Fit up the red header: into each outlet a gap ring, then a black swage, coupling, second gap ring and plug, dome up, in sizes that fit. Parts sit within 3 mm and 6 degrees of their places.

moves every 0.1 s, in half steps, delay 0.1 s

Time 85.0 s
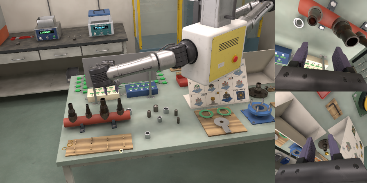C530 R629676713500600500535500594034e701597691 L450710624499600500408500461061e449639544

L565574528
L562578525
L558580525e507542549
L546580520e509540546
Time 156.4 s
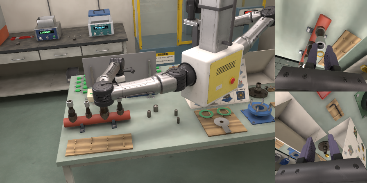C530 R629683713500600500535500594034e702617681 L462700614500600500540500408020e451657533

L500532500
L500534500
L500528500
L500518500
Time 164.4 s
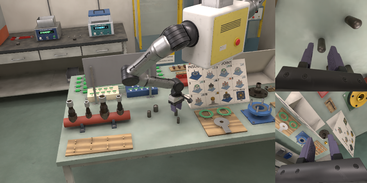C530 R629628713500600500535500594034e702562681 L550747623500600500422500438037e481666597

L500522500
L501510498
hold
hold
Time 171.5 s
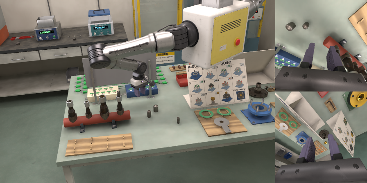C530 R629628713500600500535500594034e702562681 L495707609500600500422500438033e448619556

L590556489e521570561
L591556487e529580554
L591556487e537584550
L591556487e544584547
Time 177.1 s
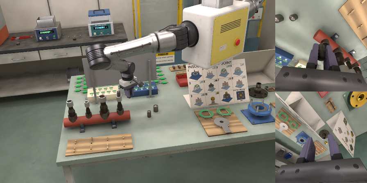C530 R629628713500600500535500594034e702562681 L474702604501600500422501438016e449613541

L402464504
L400478505
L397490505
L395498504
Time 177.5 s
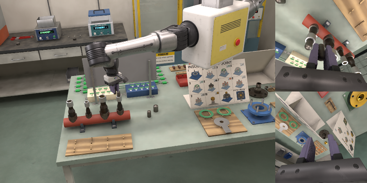C530 R629628713500600500535500594034e702562681 L452695605501600500422501438016e450608535

L395504504502500501500
L397508505
L398512504
L402520504e490504546
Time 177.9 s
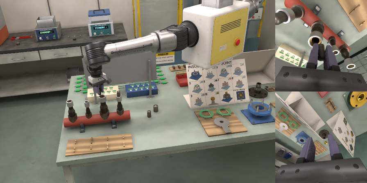C530 R629628713500600500535500594034e702562681 L429696606501600501422501438016e449608537

L411526505e492512547
L429524504e494518539
L452520500e496514533
L476510501e498506518
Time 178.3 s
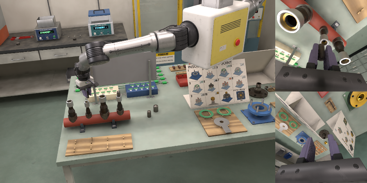C530 R629628713500600500535500594034e702562681 L412701606501600501422501438016e448611547

hold
hold
hold
L500518500
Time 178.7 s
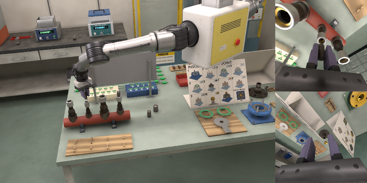C530 R629628713500600500535500594034e702562681 L410702607500600501422501438016e447612549

L499534497
L501534498
L500524500
L500518500
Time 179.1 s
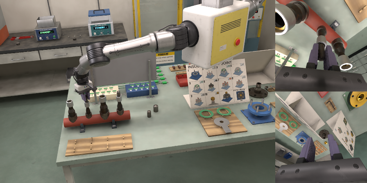C530 R629628713500600500535500594034e702562682 L410708606500600501422501438016e448614551

L500514500
L500508500
hold
hold
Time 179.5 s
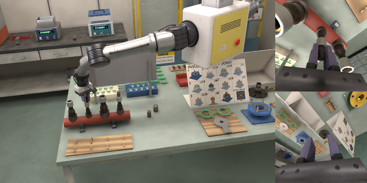C530 R629628713500600500535500594034e702562681 L410710606500600501422501438016e448616552

L503504499500500500516
hold
hold
L500502500
hold
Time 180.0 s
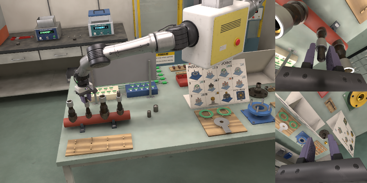C530 R629628713500600500535500594034e702562682 L410711606500600501422501438032e448616552

hold
hold
hold
L500474500500500500517
L504448500
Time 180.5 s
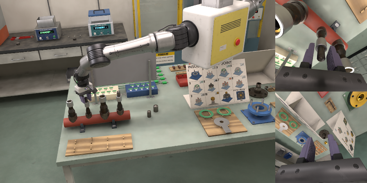C530 R629628713500600500535500594034e702562682 L410710606500600501422501438032e448616552

L525430506
L551426513e501458465
L576448522
L594472527
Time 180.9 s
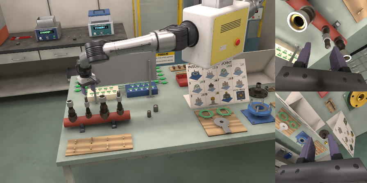C530 R629628713500600500535500594034e702562681 L417695609500600501422500438049e448609545

L607488530
L604492531
L604492531e496494517
L604492531e496494526
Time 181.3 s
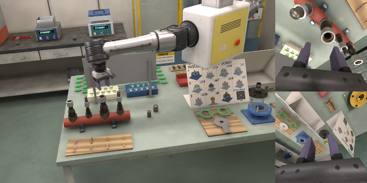C530 R629628713500600500535500594034e702562681 L440692615500600501422500438049e448607543

L604496531e495500530
L604502531e495506542
L600518528e496516552
L594538527e497522564
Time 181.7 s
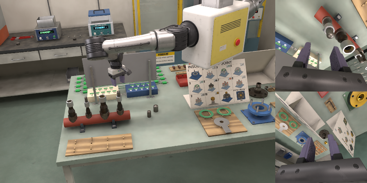C530 R629628713500600500535500594034e702562681 L463692622500600501422500438049e447607550

L588556525e500532571
L582568524e504544571
L579574522e511558571
L575572524500500500500e517560570
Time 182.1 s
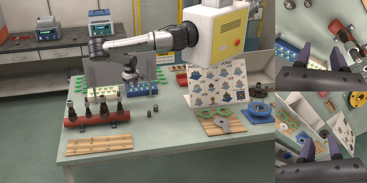C530 R629628713500600500535500594034e702562681 L482705628500600500422500438049e447614565

L576572522e522564569
L576574522e528564568
L577574521
L574572521
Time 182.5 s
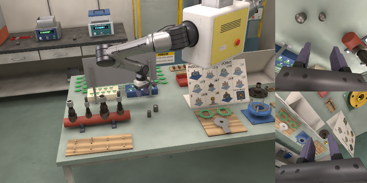C530 R629628713500600500535500594034e702562682 L498721633500600500422500438049e452628581

L571570522
L568564520
L554552516e538546541
L537536512
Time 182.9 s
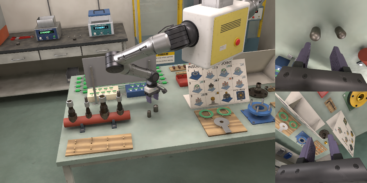C530 R629628713500600500535500594034e702562682 L514736637500600500422500438049e461643592

L517518506
hold
hold
hold
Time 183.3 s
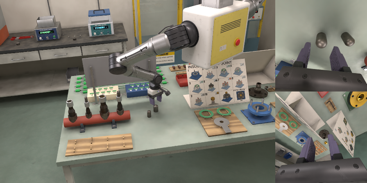C530 R629628713500600500535500594034e702562681 L517740638500600501422500438049e465647596

L500522500
L500544500
L501550498
L500546500
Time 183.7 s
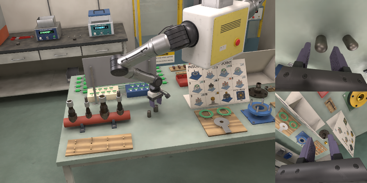C530 R629628713500600500535500594034e702562681 L517746638500600500422501438049e466650596

L499536502
L500522500
L500510500
hold
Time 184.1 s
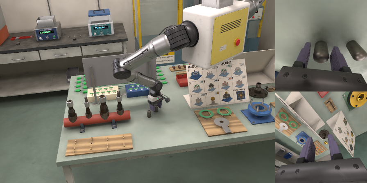C530 R629628713500600500535500594034e702562681 L517753638500600500422500438049e470654596

hold
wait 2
L500500500500500500474
Le500494507
hold
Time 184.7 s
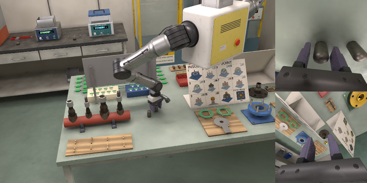C530 R629628713500600500535500594034e702562681 L517753638500600501422501438049e470655596

hold
hold
hold
hold
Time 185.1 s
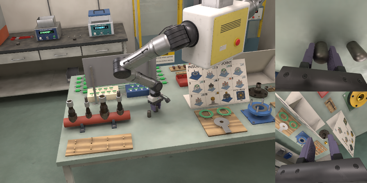C530 R629628713500600500535500594034e702562681 L517753638500600501422501438033e470654597

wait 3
L496476500
L486452496
L462432490
L441424481
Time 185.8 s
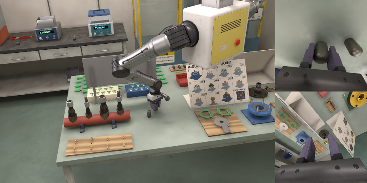C530 R629628713500600500535500594034e702562681 L516748638500600501422501438033e467651596

L430420476e445428456
L428422475e450426452
L430424476e458430447
L431426475e464432441
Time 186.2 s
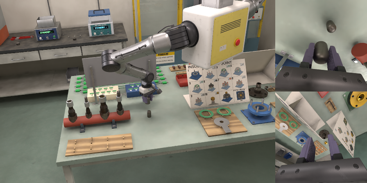C530 R629628713500600500535500594034e702562681 L502731633500600501422501438033e456636586

L428426475e469434437
L428424475e474436433
L430424476e479438432
L430426476e486444432
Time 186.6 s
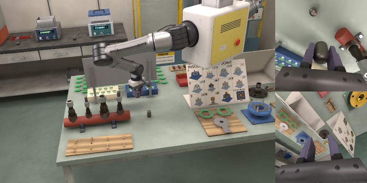C530 R629628713500600500535500594034e702562681 L486715628500600501422501438033e449622572

L427426477e492448431
L425426476e496450431
L422434474e500458429
L417446471e505470437
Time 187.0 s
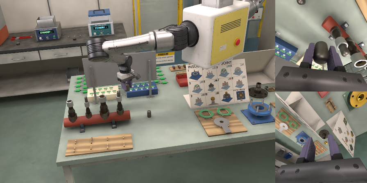C530 R629628713500600500535500594034e702562681 L470698622500600501422501438033e447610556

L409470468500500500500e507480445
L403492469
L405510470
L414520471
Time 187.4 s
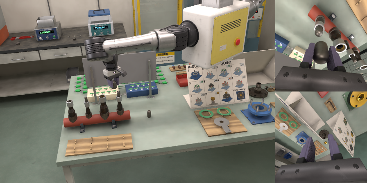C530 R629628713500600500535500594034e702562681 L451691615501600501422501438033e448605543

L430518476
L451512483
L475506491
hold
